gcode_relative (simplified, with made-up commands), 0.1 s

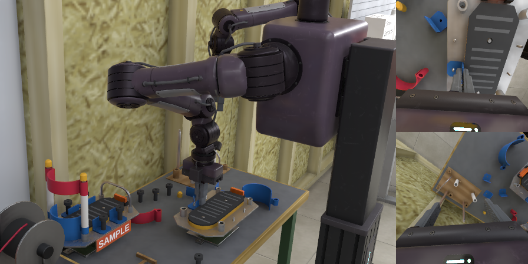R 467 -271 280, 0 -1 -100, -65 76 -1, 95. L 315 57 88, 0 0 -100, -100 1 0, 3. Base. Camera -336 1147 760, 49 -80 -34, -84 -54 5

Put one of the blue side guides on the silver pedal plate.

T2 G91 G1 X0.0 Y0.0 Z0.0 A0.0 B0.0 C0.0 S13.1
